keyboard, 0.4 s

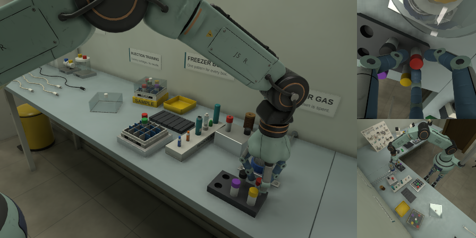R 223 408 447, 4 100 3, 74 -1 -68, 29, tips 0 -23 147, 20 11 147, -20 11 146. Base. Camera 469, 2 47 88, 100 -4 0

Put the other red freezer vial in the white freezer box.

> x9 thumb 0 5 0 index -3 -1 0 middle 4 -2 0
